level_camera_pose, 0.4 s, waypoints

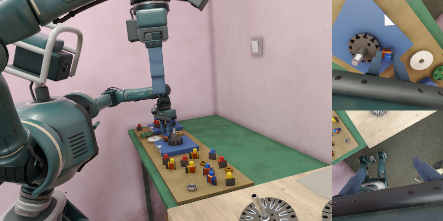R -19 55 469, 0 100 0, 3 0 -100, 110. L -36 387 1166, -1 100 0, -72 -1 69, 27. Base. Camera 465, -2 23 97, 100 10 0
R495514367500600500503500400110 L491597542499600500428499569027 B500500500

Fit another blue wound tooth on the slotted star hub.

L491587541499600500428499569027
